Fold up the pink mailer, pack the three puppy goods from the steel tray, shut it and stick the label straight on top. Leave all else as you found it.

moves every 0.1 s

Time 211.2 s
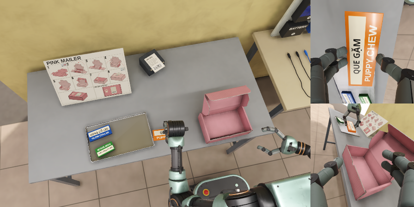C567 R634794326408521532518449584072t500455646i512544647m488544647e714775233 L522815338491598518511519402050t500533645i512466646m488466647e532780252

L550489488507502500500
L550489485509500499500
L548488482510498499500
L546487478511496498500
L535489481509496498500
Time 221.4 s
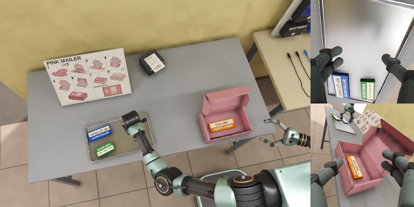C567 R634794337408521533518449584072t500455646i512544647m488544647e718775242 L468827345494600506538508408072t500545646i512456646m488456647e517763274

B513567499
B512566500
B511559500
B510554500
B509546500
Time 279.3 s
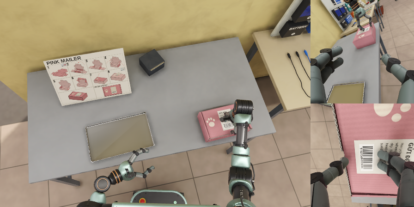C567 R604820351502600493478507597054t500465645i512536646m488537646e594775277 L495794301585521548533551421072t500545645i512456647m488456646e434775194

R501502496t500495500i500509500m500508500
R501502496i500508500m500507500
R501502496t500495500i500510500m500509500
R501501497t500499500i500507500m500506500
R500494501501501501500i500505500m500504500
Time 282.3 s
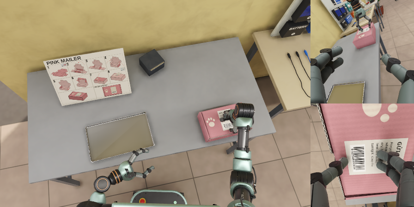C567 R603821355499600506478494597052t500465645i512534646m488534646e596777273 L495794301585521548533551421072t500545645i512456647m488456646e434775194

R500498499
R500497499
R500496499
R499495499
R499496499
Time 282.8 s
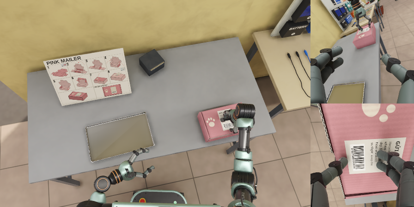C567 R603820355498600507478492597053t500464645i512534646m488534646e596777273 L495794301585521548533551421072t500545645i512456647m488456646e434775194

R500496499
hold
hold
hold
R499487500t500497500i500503500m500503500
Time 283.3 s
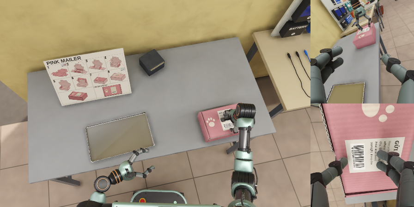C567 R603819355498600508478492597053t500464645i512534646m488534646e597777273 L495794301585521548533551421072t500545645i512456647m488456646e434775194

R499475499501500500500t500496500i500505500m500505500
R498469495505500498500t500495500
R497470490510500497500i500504500m500504500
R496470486512500497500t500496500i500504500m500504500
R496469485513500497500t500496500i500504500m500504500
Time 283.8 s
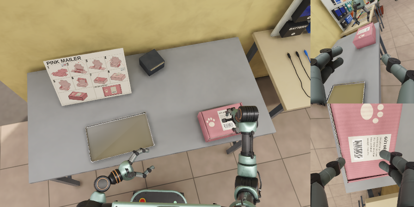C567 R602805352502598519478481596064t500459645i512540646m488540646e601778267 L495794301585521548533551421072t500545645i512456647m488456646e434775194

R496470484513500496500t500495500i500505500m500505500
R495470483512500496500
R495470481512500497500t500495500i500505500m500505500
R495472481511500497500
R496482487507500498500
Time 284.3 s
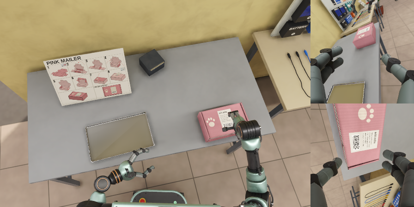C567 R600790343508591541476462589077t500453645i512546646m488546646e612777253 L495794301585521548533551421072t500545645i512456647m488456646e434775194

R498493495
hold
hold
hold
hold
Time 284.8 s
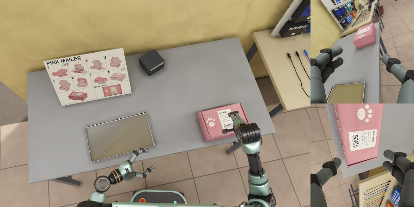C567 R600788343509590543476460589078t500452645i512547646m488547646e613776252 L495794301585521548533551421072t500545645i512456647m488456646e434775194

hold
hold
hold
hold
hold
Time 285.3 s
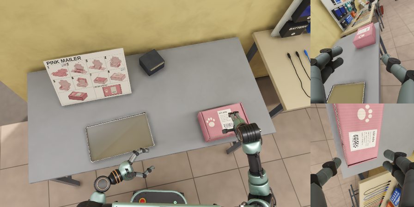C567 R600788342509590543476460589078t500452645i512547646m488547646e613776252 L495794301585521548533551421072t500545645i512456647m488456646e434775194

hold
hold
hold
hold
hold
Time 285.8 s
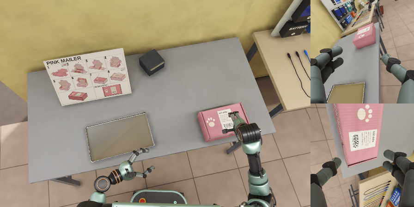C567 R600788342509590543476460589078t500452645i512547646m488547646e613776252 L495794301585521548533551421072t500545645i512456647m488456646e434775194

done
